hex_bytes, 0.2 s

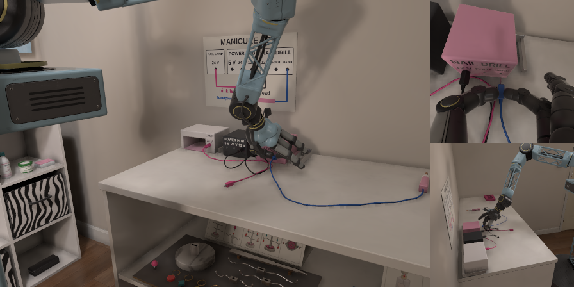R 200 379 1151, 43 78 46, 82 -13 -55, 7, tips 0 -18 157, 30 94 177, 0 12 160, -30 95 177. Base. Camera 420, -1 27 96, 100 4 0

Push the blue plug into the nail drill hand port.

81A7F882080E8037EFFFF800800800800800800800800800800800800800800800
